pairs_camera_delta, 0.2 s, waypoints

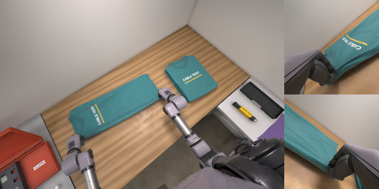R 135 17 910, -7 25 97, -49 -85 18, 0, tips 14 36 125, 21 50 125, 5 52 126, -11 47 122, -28 48 109. L -387 290 804, -7 25 97, 49 85 -18, 1, tips 15 -36 125, 21 -52 126, 5 -52 126, -11 -47 122, -28 -49 110. Base. Camera 1694, 0 -36 -93

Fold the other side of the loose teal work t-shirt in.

R: position x=+4 y=+9 z=+5 rotation rx=+0.5 ry=-0.4 rz=+0.2 grip=-1 thumb thumb_x=+6 thumb_y=+42 thumb_z=-23 index index_x=-2 index_y=-22 index_z=-11 middle middle_x=+0 middle_y=-13 middle_z=-7 ring ring_x=+0 ring_y=+0 ring_z=+0 little little_x=+0 little_y=+0 little_z=+0 | L: position x=+4 y=+10 z=+5 rotation rx=+0.4 ry=+0.0 rz=+0.0 grip=-1 thumb thumb_x=+6 thumb_y=-43 thumb_z=-23 index index_x=-2 index_y=+24 index_z=-12 middle middle_x=+0 middle_y=+13 middle_z=-7 ring ring_x=+0 ring_y=+1 ring_z=+0 little little_x=+0 little_y=-1 little_z=+0 | base forward=+0 left=+0 turn_left=+0.0
